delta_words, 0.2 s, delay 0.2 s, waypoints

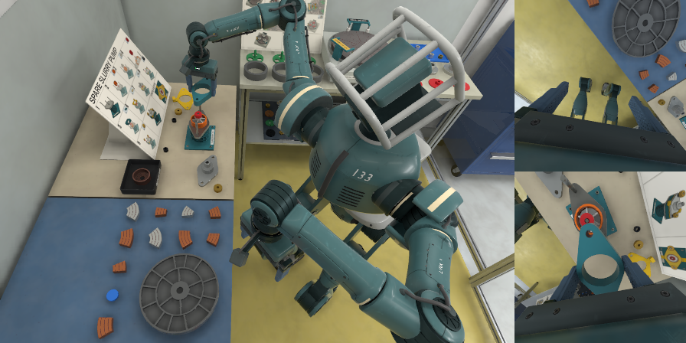R -144 719 918, 1 100 1, -98 1 21, 75. L 61 642 273, 0 100 0, -61 0 79, 110. Base. Camera 889, 6 79 61, 100 -8 0

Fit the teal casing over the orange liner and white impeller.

R left 9 down 2 near 72 ccw 13 close 10 L right 0 tipaway 0 B500500500
